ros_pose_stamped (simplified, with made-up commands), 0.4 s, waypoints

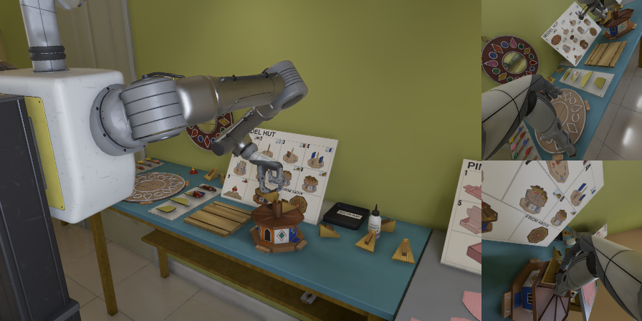R 618 -226 136, -36 -31 -88, 61 -79 3, 0, tips 18 39 122, 20 61 124, 7 48 68, -11 47 60. L 498 403 222, 0 0 -100, -82 57 0, 104, tips 9 10 133, 25 -112 135, 6 -113 135, -11 -113 131. Base. Camera -396 -704 650, 81 48 -33, 50 -87 -3
right_pose: {position: {x: 0.6182, y: -0.2259, z: 0.1355}, orientation: {x: 0.919, y: 0.309, z: -0.228, w: 0.092}}
right_gripper: {position: 0.0000}
right_thumb: {thumb_x: 0.0178, thumb_y: 0.0387, thumb_z: 0.1217}
right_index: {index_x: 0.0197, index_y: 0.0609, index_z: 0.1236}
right_middle: {middle_x: 0.0071, middle_y: 0.0478, middle_z: 0.0684}
right_ring: {ring_x: -0.0108, ring_y: 0.0466, ring_z: 0.0601}
left_pose: {position: {x: 0.4979, y: 0.4031, z: 0.2217}, orientation: {x: 0.461, y: -0.887, z: -0.001, w: 0.002}}
left_gripper: {position: 0.1037}
left_thumb: {thumb_x: 0.0088, thumb_y: 0.0100, thumb_z: 0.1331}
left_index: {index_x: 0.0249, index_y: -0.1124, index_z: 0.1349}
left_middle: {middle_x: 0.0065, middle_y: -0.1126, middle_z: 0.1353}
left_ring: {ring_x: -0.0114, ring_y: -0.1132, ring_z: 0.1313}
base: {forward: 0.0000, left: 0.0000, turn_left: 0.000}

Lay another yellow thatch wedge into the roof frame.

right_pose: {position: {x: 0.6109, y: -0.2305, z: 0.1254}, orientation: {x: 0.922, y: 0.294, z: -0.226, w: 0.107}}
right_thumb: {thumb_x: 0.0186, thumb_y: 0.0462, thumb_z: 0.1192}
right_index: {index_x: 0.0207, index_y: 0.0535, index_z: 0.1199}
right_ring: {ring_x: -0.0108, ring_y: 0.0457, ring_z: 0.0606}
left_pose: {position: {x: 0.4976, y: 0.4034, z: 0.2217}, orientation: {x: 0.461, y: -0.887, z: 0.000, w: 0.001}}
left_thumb: {thumb_x: 0.0088, thumb_y: 0.0099, thumb_z: 0.1331}
